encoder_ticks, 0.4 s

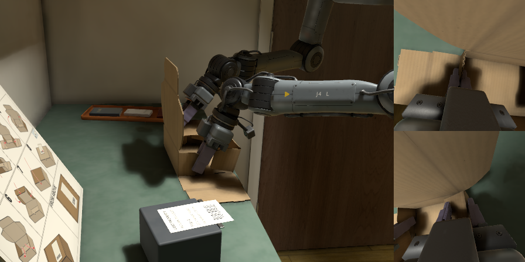R joints 0 11 -27 98 1 -52 29, 523 -94 877, 65 19 -74, 9 -98 -16, 41. L joints 12 20 -45 92 -7 -68 58, 490 111 828, 45 3 -89, 8 -100 1, 7. Torso joints 538. Base. Camera 624 1017 1242, -13 -93 -33, -99 13 2
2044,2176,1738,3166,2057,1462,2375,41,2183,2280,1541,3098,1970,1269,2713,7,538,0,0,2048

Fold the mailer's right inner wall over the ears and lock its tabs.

2060,2193,1673,3170,2163,1439,2316,50,2179,2282,1543,3106,1969,1264,2714,5,535,0,0,2048
